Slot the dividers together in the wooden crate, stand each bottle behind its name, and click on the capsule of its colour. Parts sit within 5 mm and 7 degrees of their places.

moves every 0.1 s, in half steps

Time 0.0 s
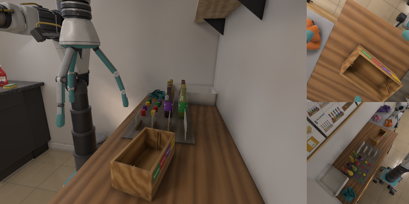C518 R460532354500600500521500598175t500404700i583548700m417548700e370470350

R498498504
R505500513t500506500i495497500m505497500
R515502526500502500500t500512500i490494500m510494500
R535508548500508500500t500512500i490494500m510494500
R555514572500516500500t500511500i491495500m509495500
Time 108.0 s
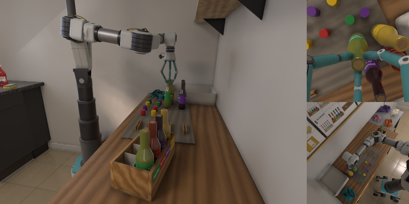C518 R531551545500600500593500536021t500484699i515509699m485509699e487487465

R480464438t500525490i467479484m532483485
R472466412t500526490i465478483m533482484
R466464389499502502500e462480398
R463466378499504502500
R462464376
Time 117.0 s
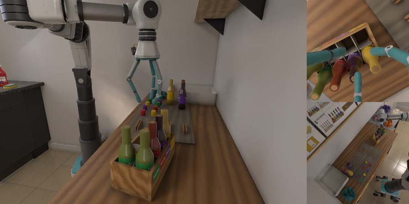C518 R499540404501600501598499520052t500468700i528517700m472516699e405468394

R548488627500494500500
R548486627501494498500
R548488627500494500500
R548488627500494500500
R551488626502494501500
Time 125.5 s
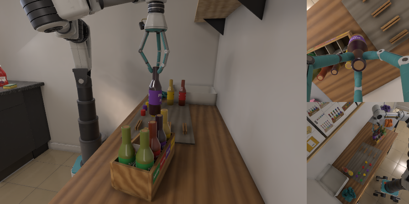C518 R504516418500600501597500524020t500485698i514509699m485510699e418469396

R449494378498504499500
R452506386498504499500
R457518398498504499500
R469528428
R479530456
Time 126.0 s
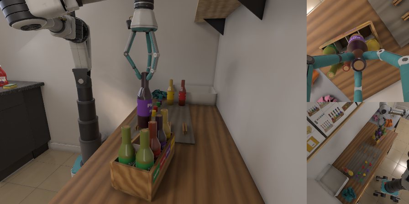C518 R494519394500600501598500521020t500485698i514509699m485510699e404468394

R488520483
R494508495
hold
hold
hold
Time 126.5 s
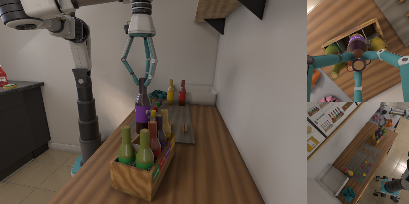C518 R493523392500600500598500521020t500485698i514509699m485510699e402468394

hold
R497494505t500524491i465481483
R497492505
hold
R497492505
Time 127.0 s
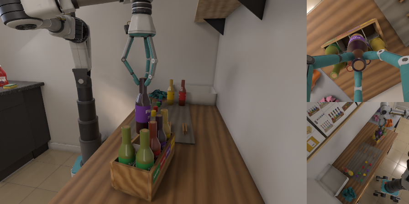C518 R493523392500600500598500521021t500485698i514509699m484510699e402468394

hold
hold
hold
R496510503501500498500
R496526504502500496500e490506497
R494540504m535481482
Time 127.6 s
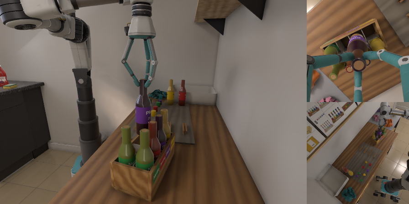C518 R494524392500600500598500521021t500485698i514509699m484510699e402468394

R496542503
R496540503501500498500
R496540503
R496544503
R496550503
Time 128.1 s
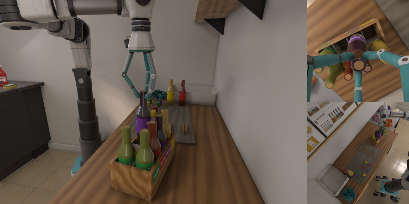C518 R493535392502600501598498521021t500485698i514509699m485510699e400468393

R496558503
R498562504
R496564503
R496560503
R496548503
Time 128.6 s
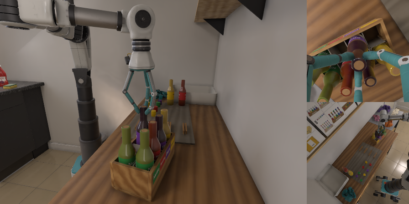C518 R493550392501600501598498521021t500485698i514509699m485510699e400468393

R496530503
R496514504
hold
R498496504
hold
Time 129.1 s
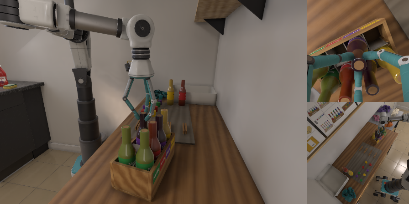C518 R493555392502600501598498521021t500485698i514509699m485510699e400468393

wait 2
R496498503t500512496i481490493m518490493
R496496503t500500499i500500501m500500501
Rt500499500i501500500m499500500
Rt500499500i501501500m499501500
Rt500499500i501501499m499501499
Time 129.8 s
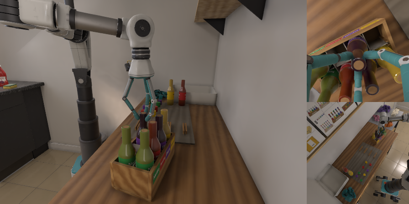C518 R493554392502600501598498521025t500483699i516510700m482511699e400468393

R498494504t500498500i502501500m499501500
R498480504t500490500i508504500m493504500
R498462504t500484500i511506500m490505500
R497444501t500489501m492504500
R497438505e498504499
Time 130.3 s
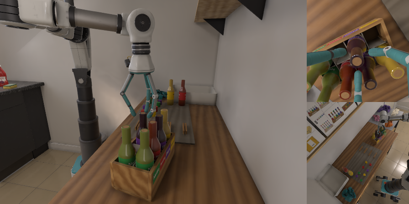C518 R493550392502600501598498521051t500467699i527516700m473516699e400468393

R501450521e504506500
R507468544e513508500
R516480575
R523484601499498502500
R527484621
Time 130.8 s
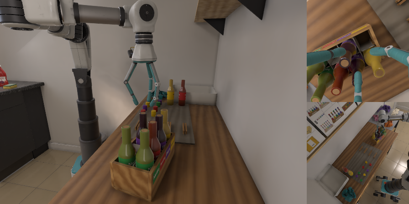C518 R496543403502600501598498521052t500468700i528516700m472516699e403469394

R529486629500498500500
R528486631500498500500
R530488632502496501500
R528488632502496501500
R529488633502496501500
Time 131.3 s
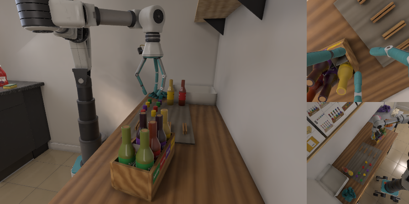C518 R502540428501600501597499523052t500468700i528516700m472516699e417471396

R528488631500496500500
R528488631500496500500
R528488631500496500500e590508534
R529488633500496500500e590504539
R529488633500496500500
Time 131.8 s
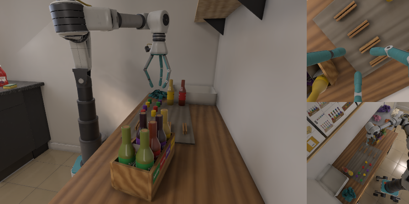C518 R510538459501600500597499526052t500468700i528516700m472516699e437473403

R528488632500496500500
R528488631500496500500
R530486632500496500500
R530486632500496500500
R530484632500496500500e585496576
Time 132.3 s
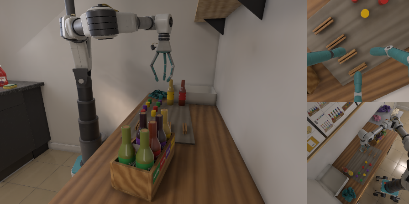C518 R516536484500600500596500529052t500468700i528516700m472516699e459474417

R528484631503496499500
R528484631501496498500
R528486631500496500500
R530488632500496500500
R529492633500496500500
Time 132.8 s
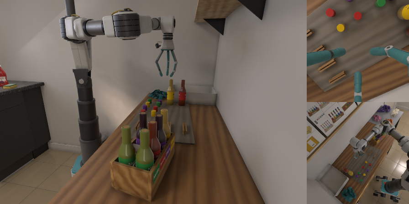C518 R523534512500600500595500532052t500468700i528516700m472516699e477473438

R529492633501496498500
R528494631501496498500e549494607
R528498631501496498500
R528502631
R529510629
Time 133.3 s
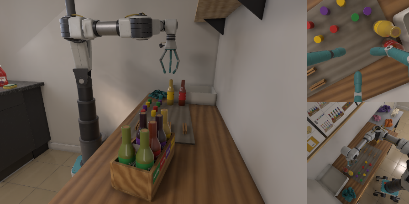C518 R531533543500600500594500534052t500468700i528516700m472516699e488472464

R528520623501498498500
R525530611
R517536582501498498500
R509538549
R503526521
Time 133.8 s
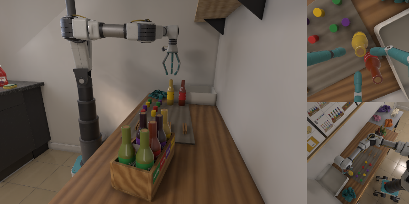C518 R537540565499600500593501535052t500468700i528516700m472516699e491475485

R499512506
hold
hold
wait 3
R497500501
hold
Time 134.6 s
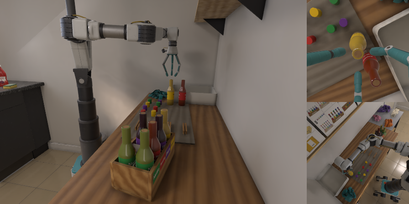C518 R537542565500600500593500536052t500468700i528516700m472516699e491476485

hold
hold
R496512503t500503500i497498500m502499500e500498500
R496528503t500505500i496497500m504497500e498510499
R497546501t500505500i496497500e498522499
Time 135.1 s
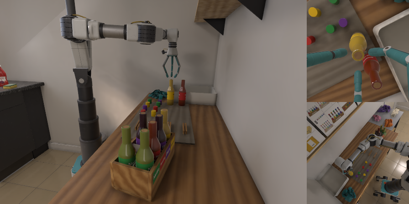C518 R537545565500600500593500536044t500472700i525514700m475514699e491477485

R497556501t500505500i495497500m504498500e499528502
R497552501t500505500i495498500m504498500e499526502
R497540501t500505500i495498500m504498500e499520502
R496522503t500505500i496497500m504498500e499516502
Rt500505500i496497500m503498500
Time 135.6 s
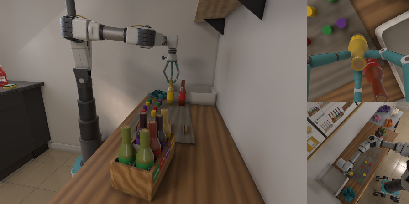C518 R537554565500600500593500536031t500479700i518511700m481512699e491481485

Rt500505500i496497500m503498500
Rt500505500i495498500m503498500
Rt500501500i500500499m503498501
Rt500505499i494496498m505497499
Rt500515494i480488492m518490493
Rt500521492i473485489m524486489
Ri475486489
Rt500518493
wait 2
R497482501
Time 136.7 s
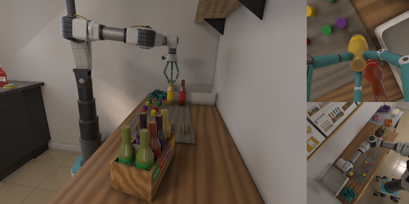C518 R537554565500600500593500536021t500485699i515509699m485510699e491482485

R496470498
R495462488t500519493i474485488m525485488
R489464472t500522492i470483487m528483487
R482466442t500524490i467481484m531481484
R476470414500502500500t500526490i466480483m533480483
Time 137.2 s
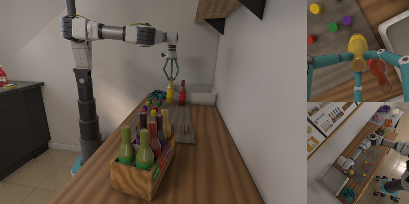C518 R535548559500600500593499536021t500485698i515509699m485510699e491480479

R470472391
R466472380499504502500t500525490e474490386
R465472377499504502500e468484385
R465472377499506502500
R465472377
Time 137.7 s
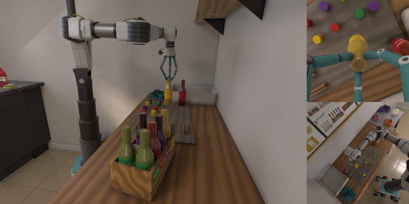C518 R529544532500600501595500533021t500485698i515509699m485510699e485478454

R466472376499506502500
R466472376
R466474376497506501500
R466474376497506501500e432484403
R468474377499506502500e426486407
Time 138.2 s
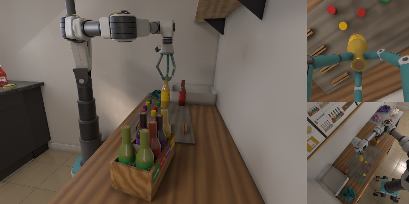C518 R522539505500600500596500529021t500485698i515509699m485510699e472476431

R468472377500506500500e421484411
R468472377500506500500e417486416
R466474376498506499500e412488420
R468472377497506501500e412490427
R469474375499506502500e412490435
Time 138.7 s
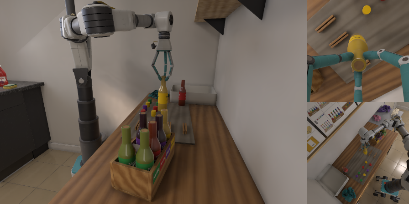C518 R516534477500600500597499524021t500485698i515509699m485510699e454473413

R471474376499506502500
R473472375499506502500
R473470375498506499500
R471470376498506499500
R468470377498506499500
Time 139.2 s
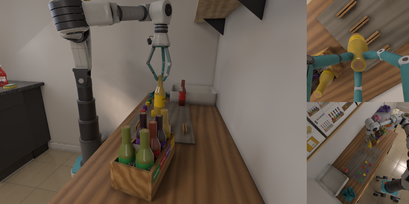C518 R511530452500600500598500521021t500485698i515509699m485510699e435471402

R468468377
R467468378499504502500
R465468377499504502500t500524491i465481483m534480482
R464470379499506502500
R465474382
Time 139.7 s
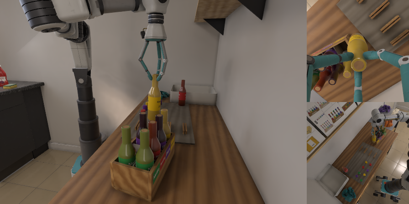C518 R504524422500600501599500517021t500485698i515509699m485510699e419470396

R466478389498504499500
R472486412
R480492438
R487496469
R493496487
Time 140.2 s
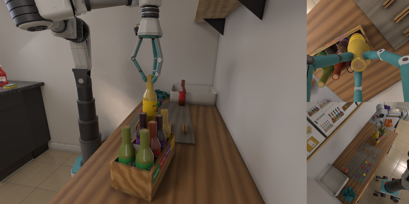C518 R499523406500600500599500515021t500485698i515509699m485510699e410469394

hold
hold
hold
hold
hold
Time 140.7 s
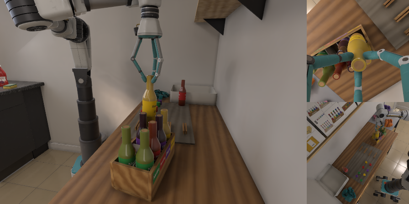C518 R499523406500600500599500515021t500485698i515509699m485510699e409469394

R497492505
hold
hold
hold
hold
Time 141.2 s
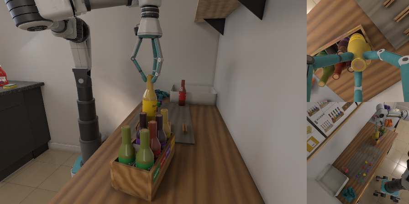C518 R499523406500600500599500515021t500485698i515509699m485510699e410469394

R496510503501500498500
R496526503502500496500e484506496
R495540502500500496500e482506496
R495542502500500496500e482508496
R496540504
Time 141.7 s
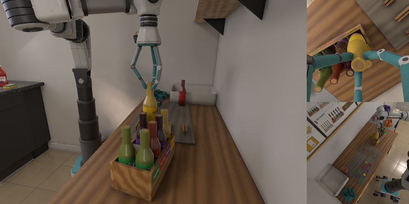C518 R499530406502600500599498515021t500485698i515509699m485510699e407470394

R496538504
R496544503
R496552503m535480481
R498558504
R498562504
